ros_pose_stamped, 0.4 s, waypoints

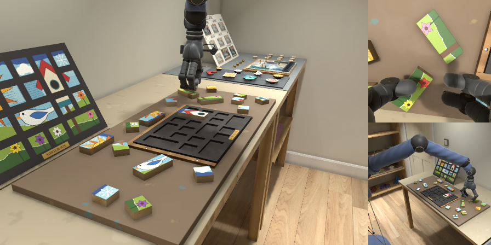R 462 -1046 862, 0 1 -100, 41 91 1, 38, tips 0 -31 159, 15 29 160, -15 29 160. Base. Camera 594 104 1190, -8 -92 -38, -100 8 3
pose: {position: {x: 0.4620, y: -1.0459, z: 0.8616}, orientation: {x: -0.210, y: -0.978, z: -0.007, w: 0.001}}
gripper: {position: 0.0377}
thumb: {thumb_x: 0.0000, thumb_y: -0.0309, thumb_z: 0.1590}
index: {index_x: 0.0152, index_y: 0.0293, index_z: 0.1598}
middle: {middle_x: -0.0152, middle_y: 0.0294, middle_z: 0.1598}
base: {forward: 0.0000, left: 0.0000, turn_left: 0.000}

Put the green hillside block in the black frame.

pose: {position: {x: 0.4493, y: -1.1626, z: 0.8483}, orientation: {x: -0.189, y: -0.982, z: -0.001, w: -0.002}}
gripper: {position: 0.0376}
thumb: {thumb_x: 0.0000, thumb_y: -0.0307, thumb_z: 0.1590}
index: {index_x: 0.0152, index_y: 0.0294, index_z: 0.1597}
middle: {middle_x: -0.0152, middle_y: 0.0295, middle_z: 0.1597}
